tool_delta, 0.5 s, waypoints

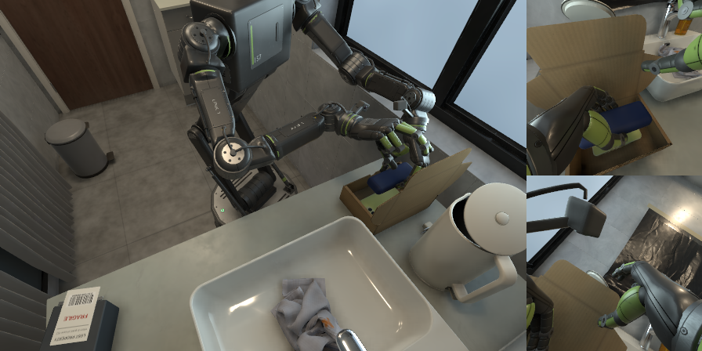R 329 468 441, 58 46 -67, 30 -89 -35, 84, tips 15 -3 124, 24 96 126, 6 96 125, -10 40 66, -22 39 59. L 363 615 500, -48 85 -23, -44 0 90, 50, tips 15 -12 124, 22 -77 126, 4 -77 126, -13 -78 122, -28 -77 109. Base. Camera 742, -1 77 64, 100 2 0

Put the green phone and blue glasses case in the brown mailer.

R500500500500500500501t500500500i500500500m500500500r500500499l500500500 L470486540502501498485t500486498i500507499m500504499r500501500l500502500 B500500500
